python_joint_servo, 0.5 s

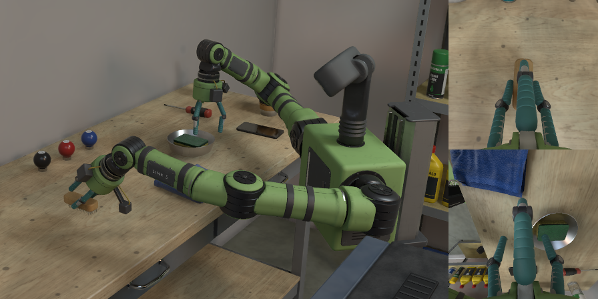R joints -6 94 41 112 111 -115 -47, 330 -408 120, 7 7 -99, 97 -23 5, 82. L joints 96 -5 -83 37 91 -54 26, 705 -116 75, 50 -50 -71, -36 -86 35, 42. Torso joints 603. Camera 738 1475 894, -22 -89 -40, -97 23 4
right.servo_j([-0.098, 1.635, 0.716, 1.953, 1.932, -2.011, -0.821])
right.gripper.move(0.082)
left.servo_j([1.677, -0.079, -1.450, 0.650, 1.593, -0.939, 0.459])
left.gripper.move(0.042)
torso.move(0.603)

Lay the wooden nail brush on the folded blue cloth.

right.servo_j([-0.097, 1.636, 0.718, 1.951, 1.933, -2.013, -0.821])
left.servo_j([1.798, 0.060, -1.527, 1.216, 1.471, -0.966, 0.937])
left.gripper.move(0.032)
torso.move(0.602)
